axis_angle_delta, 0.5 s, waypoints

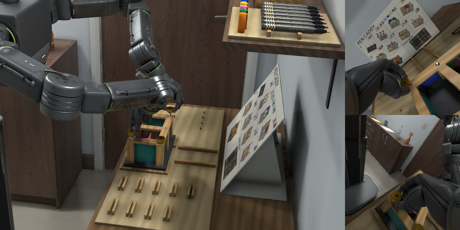R 452 -82 133, -19 -5 -98, -34 94 2, 14, tips 13 25 105, 20 55 106, 5 48 104, -9 36 49, -18 35 44. L 534 92 133, 0 0 -100, -100 0 0, 18, tips 12 -24 104, 20 -54 105, 5 -54 105, -9 -36 47, -18 -35 43. Base. Camera 726 -1442 868, -11 89 -44, 99 14 4

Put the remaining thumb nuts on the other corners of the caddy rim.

right position: 0.0 0.0 -0.4; rotation: 0.26 0.96 0.03 0.4; gripper: 0.7; thumb: 0.1 0.5 -0.1; index: 0.0 -0.5 -0.1; middle: 0.0 0.1 0.1; ring: 0.0 -0.1 0.2; little: 0.0 -0.1 0.1
left position: 0.0 0.0 -0.4; rotation: 0.49 -0.87 -0.03 0.5; gripper: 0.2; thumb: 0.1 -1.6 -0.5; index: -0.2 0.9 -0.2; middle: 0.1 0.8 -0.2; ring: 0.0 0.0 0.0; little: 0.1 0.1 0.1
base: 0.0 0.0 0.0
